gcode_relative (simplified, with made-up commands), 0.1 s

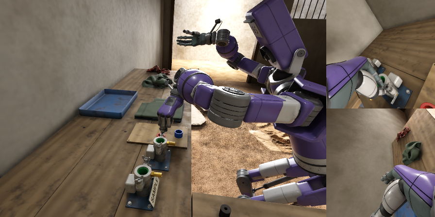R 610 -203 452, 89 44 15, 46 -80 -39, 96, tips 15 -12 123, 21 106 124, 4 106 125, -13 107 122. L 539 269 124, 0 5 -100, -27 -96 -5, 0, tips 15 -40 124, 17 -55 126, 6 -45 65, -10 -42 58. Base. Camera 343 879 520, 29 -86 -43, -94 -33 3

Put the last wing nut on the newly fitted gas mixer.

T2 G91 G1 X-0.3 Y0.0 Z-1.2 A0.0 B0.0 C0.0 S0.2
